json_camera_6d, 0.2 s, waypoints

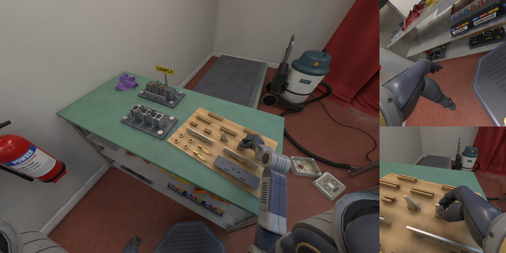R 271 91 705, -38 27 88, 61 -65 46, 0, tips 15 41 124, 24 55 125, 6 54 126, -10 40 60, -21 40 54. L -274 672 724, 0 65 76, 6 75 -65, 96, tips 15 12 123, 21 -106 124, 4 -106 125, -13 -107 122, -28 -104 102. Base. Head -4 49. Camera 1509, 0 -65 -76
{"right": {"position": [0.271, 0.091, 0.705], "rotation": [-0.696, -0.713, -0.088, 0.607, -0.649, 0.459], "gripper": 0.000, "thumb": [0.015, 0.041, 0.124], "index": [0.024, 0.055, 0.125], "middle": [0.006, 0.054, 0.126], "ring": [-0.010, 0.040, 0.060], "little": [-0.021, 0.040, 0.054]}, "left": {"position": [-0.274, 0.672, 0.724], "rotation": [0.998, -0.049, 0.041, 0.064, 0.755, -0.653], "gripper": 0.096, "thumb": [0.015, 0.012, 0.123], "index": [0.021, -0.106, 0.124], "middle": [0.004, -0.106, 0.125], "ring": [-0.013, -0.107, 0.122], "little": [-0.028, -0.104, 0.102]}, "base": [0.000, 0.000, 0.000], "head": [-0.063, 0.857]}

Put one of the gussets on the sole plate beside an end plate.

{"right": {"position": [0.263, 0.068, 0.681], "rotation": [-0.699, -0.709, -0.091, 0.601, -0.652, 0.462], "gripper": 0.000, "thumb": [0.017, 0.061, 0.116], "index": [0.022, 0.045, 0.121], "middle": [0.005, 0.043, 0.120], "ring": [-0.010, 0.041, 0.057], "little": [-0.021, 0.041, 0.052]}, "left": {"position": [-0.275, 0.672, 0.724], "rotation": [0.998, -0.049, 0.040, 0.064, 0.755, -0.653], "gripper": 0.096, "thumb": [0.015, 0.012, 0.123], "index": [0.021, -0.106, 0.124], "middle": [0.004, -0.106, 0.125], "ring": [-0.013, -0.107, 0.122], "little": [-0.028, -0.104, 0.102]}, "base": [0.000, 0.000, 0.000], "head": [-0.064, 0.857]}
